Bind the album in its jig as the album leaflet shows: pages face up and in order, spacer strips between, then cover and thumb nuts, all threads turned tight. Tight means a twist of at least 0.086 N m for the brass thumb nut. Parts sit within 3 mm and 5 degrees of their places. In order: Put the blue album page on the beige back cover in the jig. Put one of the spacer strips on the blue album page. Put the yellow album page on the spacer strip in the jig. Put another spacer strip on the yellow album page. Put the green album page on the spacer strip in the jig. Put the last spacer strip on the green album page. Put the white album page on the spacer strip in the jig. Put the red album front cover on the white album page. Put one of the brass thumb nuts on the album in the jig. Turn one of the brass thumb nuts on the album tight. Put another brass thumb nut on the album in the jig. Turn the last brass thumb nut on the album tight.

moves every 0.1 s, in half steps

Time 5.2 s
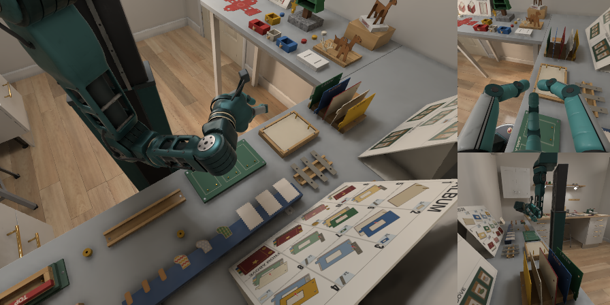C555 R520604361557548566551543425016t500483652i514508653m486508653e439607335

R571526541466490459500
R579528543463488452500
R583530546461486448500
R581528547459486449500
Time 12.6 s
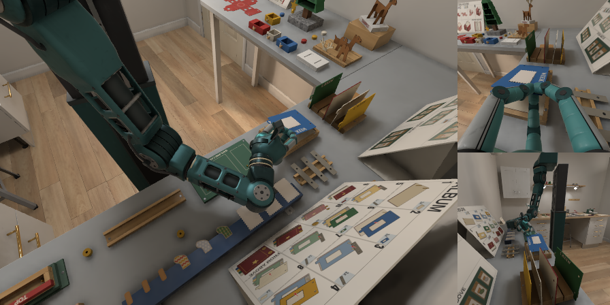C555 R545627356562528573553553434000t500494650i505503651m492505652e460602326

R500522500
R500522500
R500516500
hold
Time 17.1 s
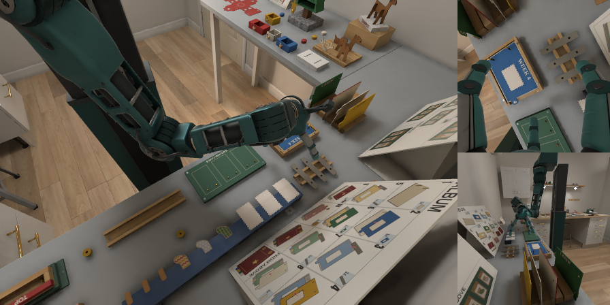C555 R548623350535591524463536414147t500416652i573542653m428542653e461602332

R502500499501500502500t500513500i491495500m509495500
R505502497500502504500t500511500i490494500m510494500
R510502497498504505500t500507499i491495499m509495499
R514502497498506505500t500505500i491495500m509495500
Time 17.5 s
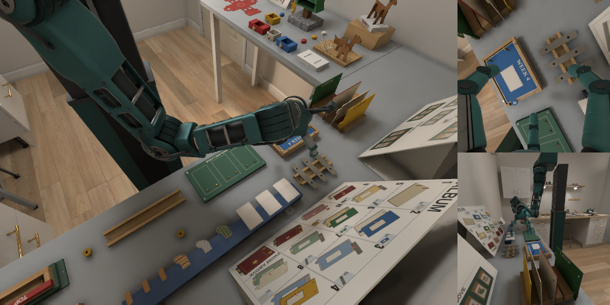C555 R549623350533592523461535415122t500431652i560535653m440535653e463602332

R518502496497506508500t500504500i490495500m510494500
R519504493498508510500t500505500i490494500m510494500
R521504494497510513500t500507500i490494500m510494500
R525506492495512513500t500508500i490494500m510494500
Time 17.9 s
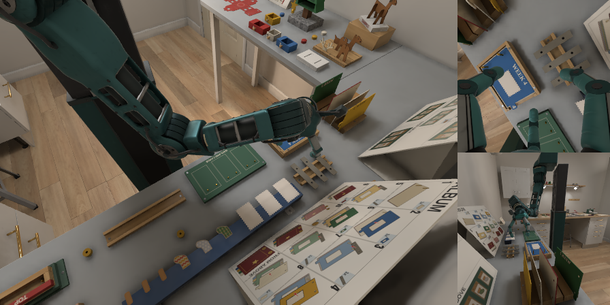C555 R552624349528594520454531417102t500436653i550529653m451529653e468600332

R530504492494512514500t500508500i490494500m510494500
R531506491495514516500t500508500i490494497m510494497
R533508490495518516500t500508500i490494492m510494492
R533512490495518516500t500509500i490494488m510494488
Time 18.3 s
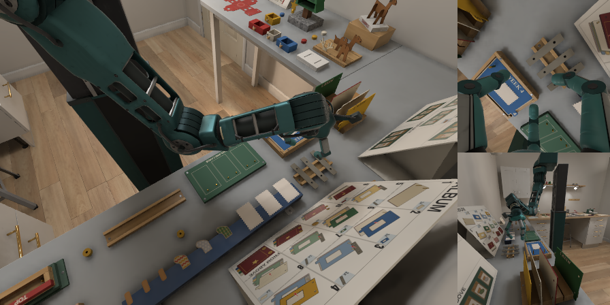C555 R559626346517598513441521422071t500448653i535520647m466520647e476596332

R533514490493518517500t500511498i490494487m510494487
R535516489492520515500t500512492i490494491m509495491
R533520490493520512500t500512489i497498496m503498496
R529524490495518512500t500512487i498499499m503499499
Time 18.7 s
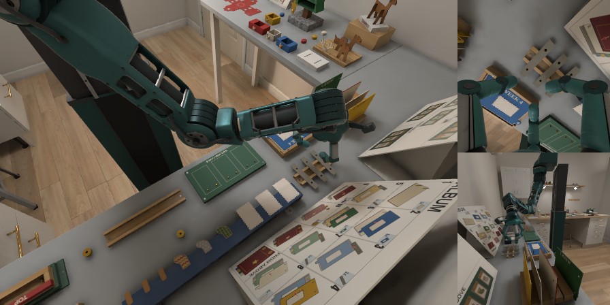C555 R566630344507600507429510430046t500464643i525515637m474515637e484590333

R527524491494516510500t500511491i498499500m503498500
R523524493495516507500t500507497i499499500m501500500
R520524495494514505500t500500503i492495496m507496496
R515522495496512504500t500494503i499499500m501500500
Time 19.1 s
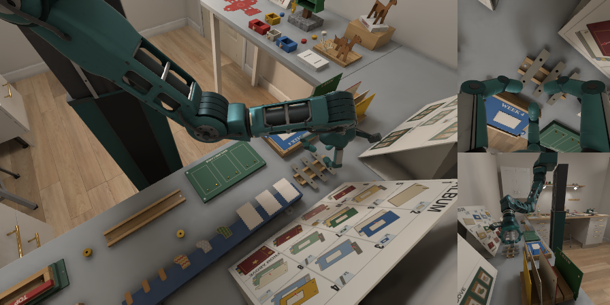C555 R570635343502600502422503438035t500470640i521512635m479512635e490586334

R512520496496510502500t500500498
R509518496498508501500t500506496i500500501m500500501
R507516496498506501500t500505497i501501501m499501501
R505512497498504501500
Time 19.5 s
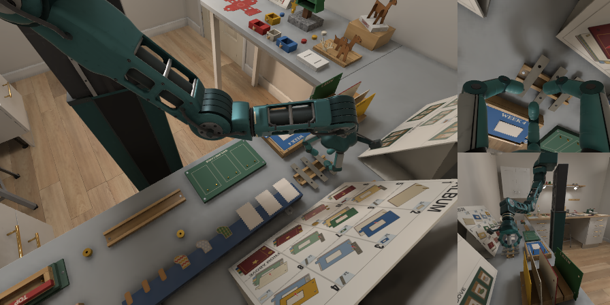C555 R572638342500600501418501442034t500473637i522512636m478513636e492584334

R502508499i501501500
R502502499500502500500
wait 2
R500500500
hold
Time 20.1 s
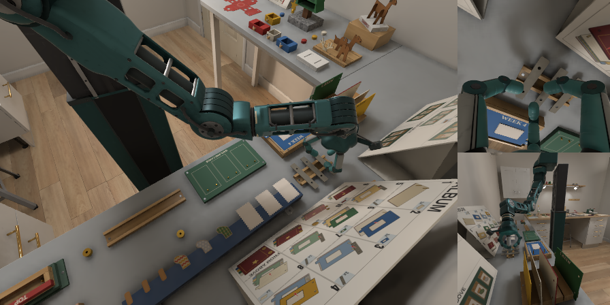C555 R573639341500600501418500443036t500473636i523513636m477513637e492584334

R500506500
R502514499499504498500
R504520498497506499500
R504524498498506501500
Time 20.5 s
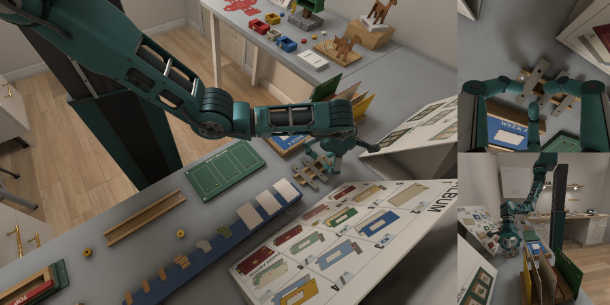C555 R573642341500600500416500445036t500473636i523513636m477513637e492584334

R504524498
R502524499
R500516500
hold
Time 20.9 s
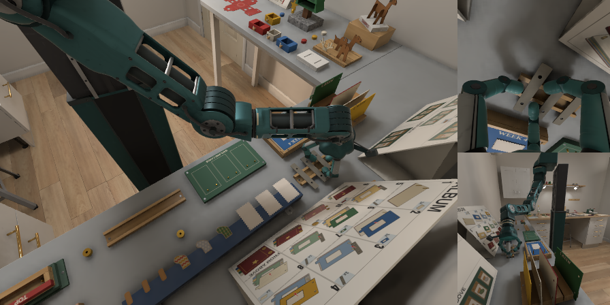C555 R574646341500600500416500446036t500473636i523513636m477513636e493583334

hold
Rt500503500i498499500m502499500
R500502500t500505500i496498500m504498500
Rt500505500
Rt500504500i496498500m504498500
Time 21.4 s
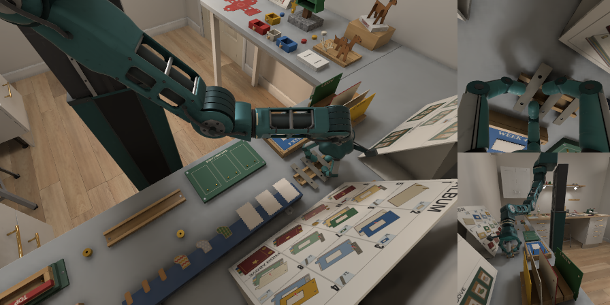C555 R574646341500600500416500446028t500478636i520511636m480511636e493583334

R500502500t500503500i496498500m504498500
Rt500503500i496498500m504498500
Rt500498500i496498501m500500501
Ri496498500
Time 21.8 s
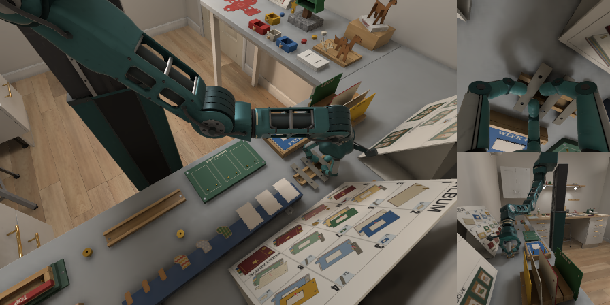C555 R574646341500600500416500446023t500479637i517510637m483510637e493583334

Rt500500499i499500500m501500500
Rt500503498i499499498m503498498
R500502500t500503499
R500492500
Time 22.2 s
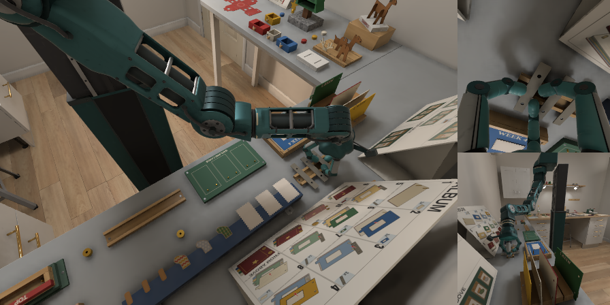C555 R573646341500600500416500446021t500478636i515509635m484509636e493583334

R500478500m502499499
R499454507t500503499
R495436521
R484444557500498500500
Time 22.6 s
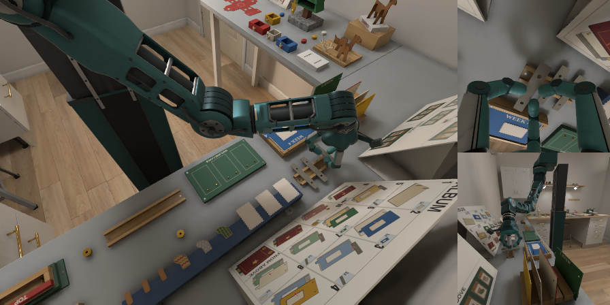C555 R573636344500600500416500446021t500478637i515508635m484509635e492584335

R473464594
R466484617500496500500
R468494621
R470500611500496500500
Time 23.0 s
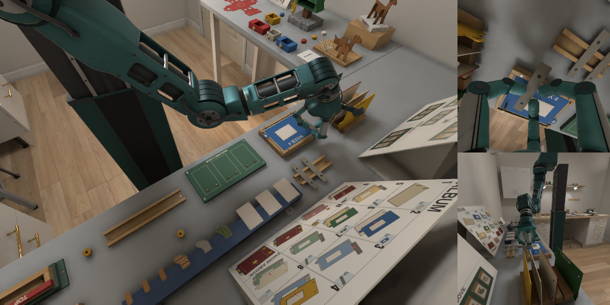C555 R567633365501600500417500444021t500478637i515508635m484509635e488587345

R474502593
R483508564t500504497i500499500m501500500
R489514537
R495512513
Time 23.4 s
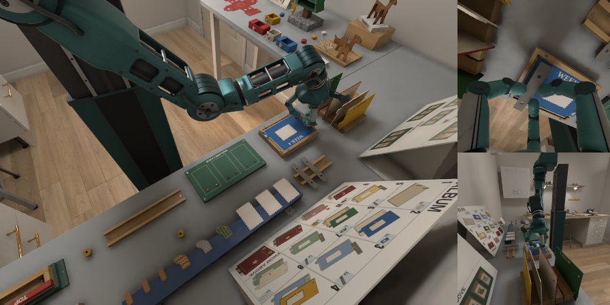C555 R563635379500600500417500444021t500479637i515509635m484509636e486588352

hold
hold
hold
R500504500504500503500
R502508499504502503500
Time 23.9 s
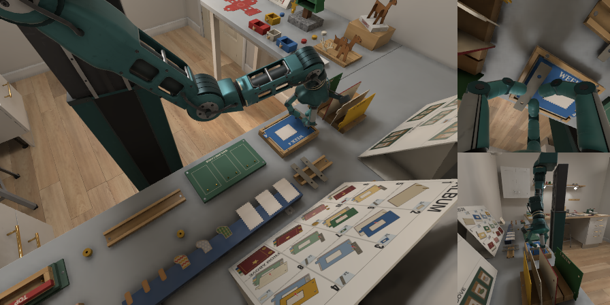C555 R563636380500600501417500444021t500479637i515509635m484509636e486588352

R502512499504502503500
R501512497
R499514498
R500518500i500499501
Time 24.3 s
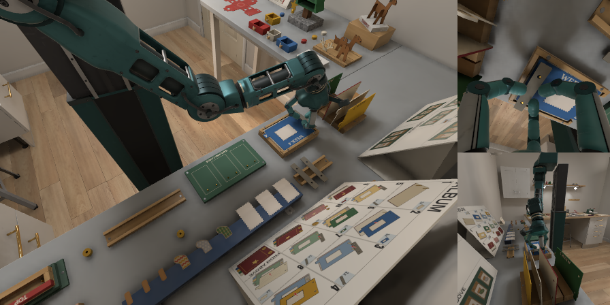C555 R563638380499600502417500444020t500479636i515509635m484509636e486588351

R500522500t500503499i499499499m502499499
R500516500
R500508500
hold
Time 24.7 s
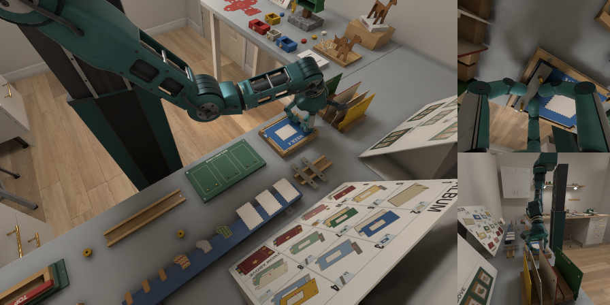C555 R563642380499600502417500444020t500480636i515509635m485509636e486588351

R500500500
hold
Rt500502499i499499500
Rt500500499i502501500m499501500
Rt500495500i507504501m494504500
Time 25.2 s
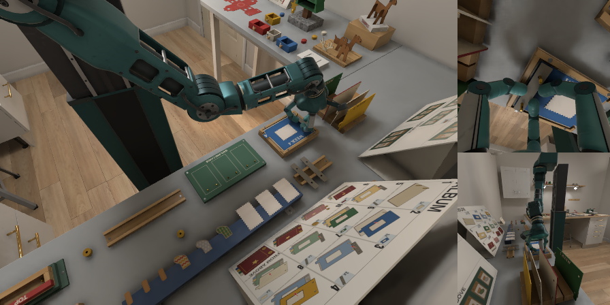C555 R563642380499600502417500444020t500480636i515509635m485509636e486588351

Rt500491501i510506501m490506501
Rt500492500
Rt500496500
hold
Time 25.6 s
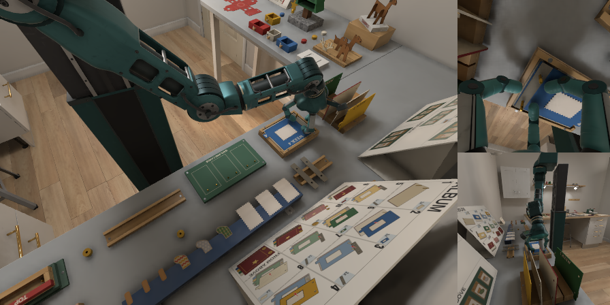C555 R563642380499600502417500444039t500471637i524514636m476514636e486588351

hold
R500498500
R500486500
R500470500
R497450499
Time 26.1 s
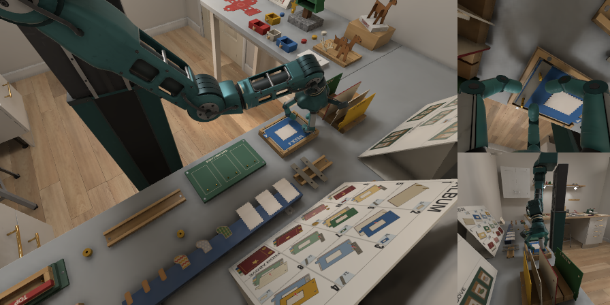C555 R563640380499600502417500444041t500471637i525514636m475515637e486588351

R490440494
R470444479
R451458464
R451474464
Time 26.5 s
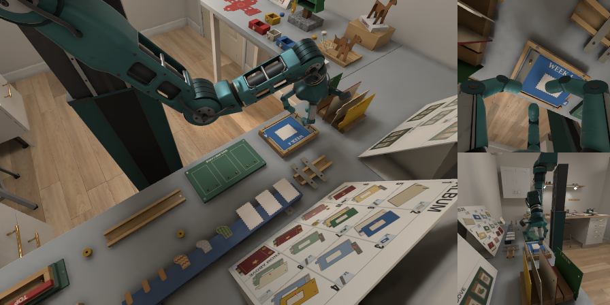C555 R558628376499600502417501444041t500471637i525514636m475515637e483591349

R463486474
R480496487
hold
hold
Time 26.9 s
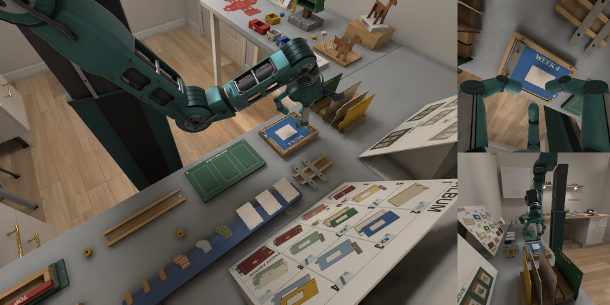C555 R553626372499600502417501444041t500471637i525514636m475515637e479593347

hold
hold
Rt500498502i502501502m498501502
Rt500486511i512507511m488507511
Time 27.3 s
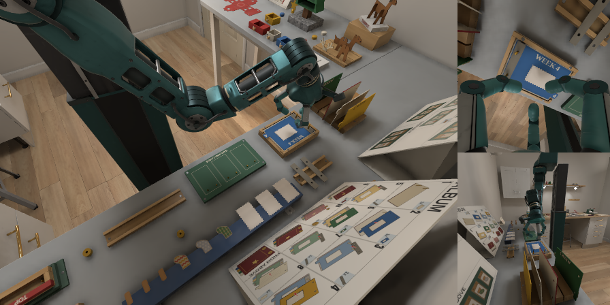C555 R553626372499600502417500444041t500471637i525514636m475515637e479593347

Rt500470516i529517517m471517517
Rt500459513i539522513m462522513
Rt500460505i534520505m466520505
Ri521512499m479512499
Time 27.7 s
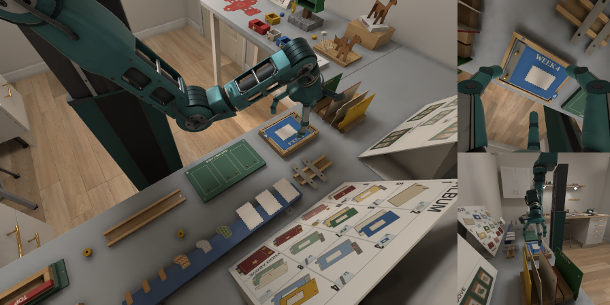C555 R553626372499600502417500444129t500428654i564537654m436537654e479593347

Rt500488498
hold
hold
R502498499499496498500t500510500i495497500m504498500
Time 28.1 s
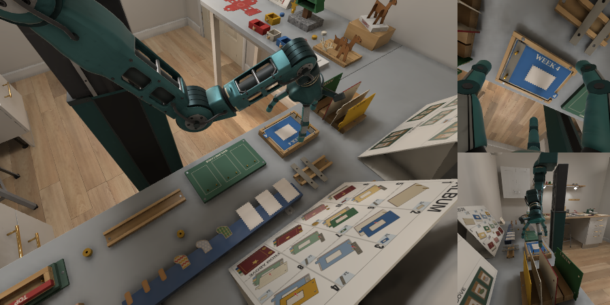C555 R553626372499600502417500444147t500416652i572542653m427542653e479593347

R504498498496490496500t500515500i490494500m509495500
R508496498494480492500t500512500i490494500m510494500
R513496498491470487500t500507500i491495500m509495500
R518494496487462482500t500504500i490494500m509495500
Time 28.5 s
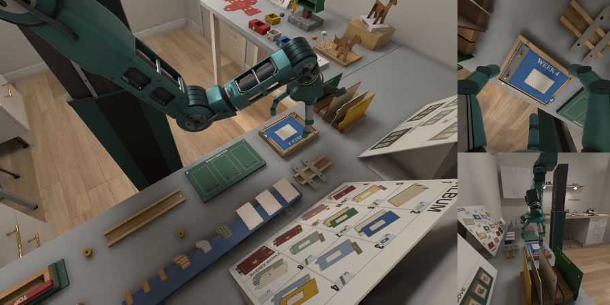C555 R555625372505600498425502434124t500431653i561535653m438536653e479593347

R520492495486456480500t500504500i490494500m509495500
R522492496485452478500t500505500i490494500m509495500
R523492497484450477500t500507500i490494500m509495500
R523494497483452475500t500508500i490494500m509495500
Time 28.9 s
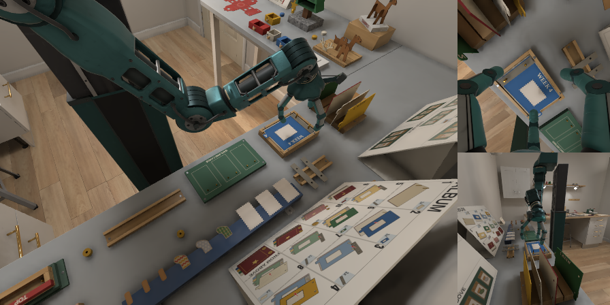C555 R559624371519598492448503415105t500436653i550529653m448530653e479593347

R523494497483452475500t500508500i490494500m509495500
R522496496483452475500t500508500i490494500m510494500
R524494495483452475500t500508500i490494500m510494500
R524492495482452473500t500508500i489494500m510494500
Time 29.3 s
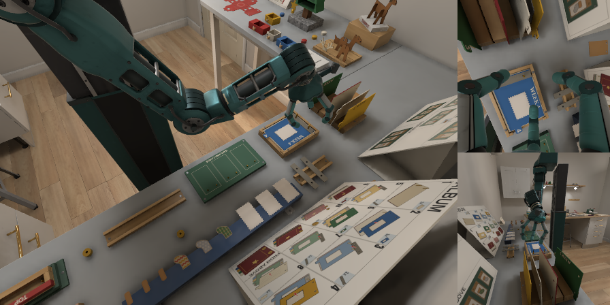C555 R565622370542590490485497401077t500448653i537521653m460523653e478594346

R525492497482452473500t500510500i489494500m511494500
R525494497484452472500t500512500i489494500m511493500
R524496495484454472500t500512500i489494500m512493500
R521498494482454473500t500513500i489493500m512493500
